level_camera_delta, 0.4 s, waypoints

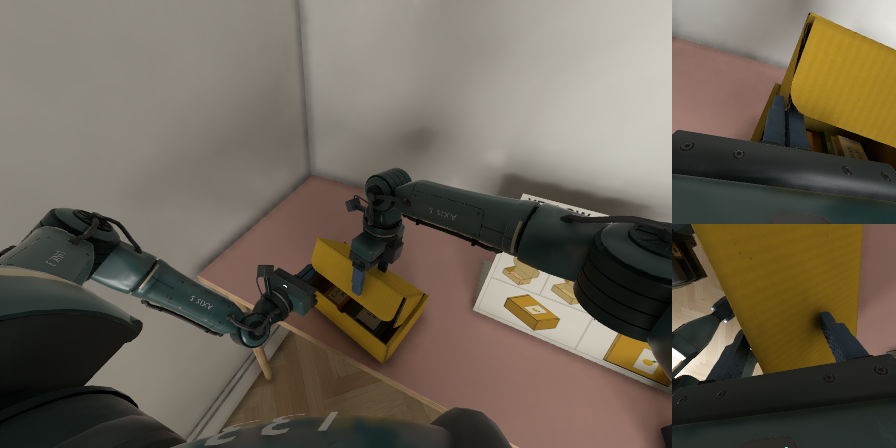R 73 460 362, -7 99 -8, 67 10 73, 80. L -41 505 432, 59 5 80, 80 -9 -59, 2. Base. Head 24 41. Camera 615, 0 65 76, 100 0 0

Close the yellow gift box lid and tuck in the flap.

R505504504505500495493 L500499499501500499514 B500500500
